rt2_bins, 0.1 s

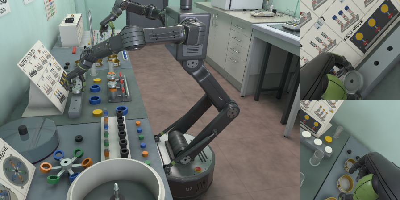R 441 -353 1015, 0 0 -100, 100 -1 0, 31, tips 15 15 124, 15 79 126, 6 44 74, -10 40 66, -21 39 59. L 625 85 842, 0 0 -100, -96 27 0, 48, tips 15 -15 124, 24 -78 126, 6 -78 125, -10 -40 66, -21 -39 60. Base. Camera 456 1321 1409, -16 -87 -47, -98 18 1

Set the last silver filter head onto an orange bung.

0 128 128 128 128 128 128 173 128 128 128 128 128 128 128 128 128 128 128 128 128 128 128 128 128 128 128 128 128 138 128 128 128 128 127 128 128 127 128 128 128 128 128 128 128 128 128 128
